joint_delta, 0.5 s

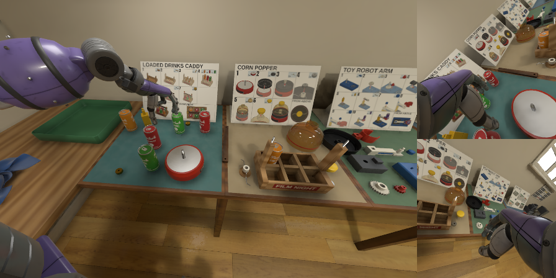R joints 149 84 -98 129 -105 82 -125, 448 -319 266, 0 0 -100, 98 -17 0, 22, tips 15 28 125, 23 65 125, 6 65 125, -10 40 66. L joints 113 93 -76 118 83 -60 18, 461 374 199, 0 -1 -100, -98 17 0, 71, tips 15 -4 125, 24 -90 126, 6 -90 126, -10 -41 66. Torso joints 377. Base. Head 29 44. Camera 174 40 481, 63 35 -69, 49 -87 0

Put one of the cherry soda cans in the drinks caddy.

R503499503499503503499500t500500500i500501501m500500500r500500500 L478568440418494581470501t500499500i500500500m500500500r500500500 T498 B500500500
